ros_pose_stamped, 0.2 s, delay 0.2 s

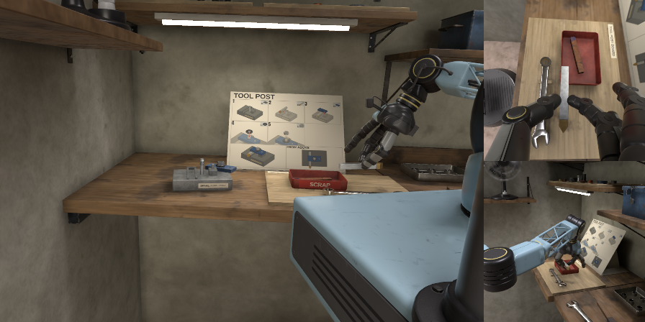R 675 -189 104, 16 45 -88, 96 -28 3, 10, tips 0 -18 175, 30 94 176, 0 15 178, -30 95 176. Base. Camera -181 380 326, 94 -23 -24, -23 -97 4
pose: {position: {x: 0.6745, y: -0.1894, z: 0.1043}, orientation: {x: -0.774, y: -0.582, z: -0.206, w: 0.138}}
gripper: {position: 0.0097}
thumb: {thumb_x: 0.0000, thumb_y: -0.0178, thumb_z: 0.1752}
index: {index_x: 0.0303, index_y: 0.0940, index_z: 0.1760}
middle: {middle_x: 0.0000, middle_y: 0.0152, middle_z: 0.1775}
ring: {ring_x: -0.0303, ring_y: 0.0948, ring_z: 0.1762}
base: {forward: 0.0000, left: 0.0000, turn_left: 0.000}

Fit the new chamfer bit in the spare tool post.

pose: {position: {x: 0.6910, y: -0.0960, z: 0.1042}, orientation: {x: -0.872, y: -0.425, z: -0.224, w: 0.096}}
gripper: {position: 0.0000}
thumb: {thumb_x: 0.0000, thumb_y: -0.0018, thumb_z: 0.1682}
index: {index_x: 0.0303, index_y: 0.0940, index_z: 0.1759}
middle: {middle_x: 0.0000, middle_y: -0.0107, middle_z: 0.1655}
ring: {ring_x: -0.0303, ring_y: 0.0953, ring_z: 0.1762}
